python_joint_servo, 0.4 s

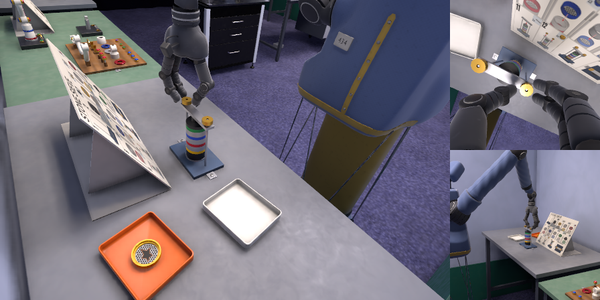R joints 142 19 -141 116 -44 32 -118, 681 -116 1004, -1 0 -100, 43 -90 -1, 30, tips 0 -27 176, 15 25 178, -15 25 178. Torso joints 577. Base. Camera 968 431 1347, -47 -60 -65, -82 56 8
arm.servo_j([2.482, 0.340, -2.460, 2.030, -0.770, 0.562, -2.055])
arm.gripper.move(0.030)
arm.move_thumb(0.000, -0.027, 0.176)
arm.move_index(0.015, 0.025, 0.178)
arm.move_middle(-0.015, 0.025, 0.178)
torso.move(0.577)
base.move(0.000, 0.000, 0.000)

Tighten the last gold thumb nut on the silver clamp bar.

arm.servo_j([2.492, 0.329, -2.487, 2.034, -0.737, 0.565, -2.756])
arm.gripper.move(0.022)
arm.move_thumb(0.000, -0.023, 0.176)
arm.move_index(0.015, 0.021, 0.178)
arm.move_middle(-0.015, 0.021, 0.178)
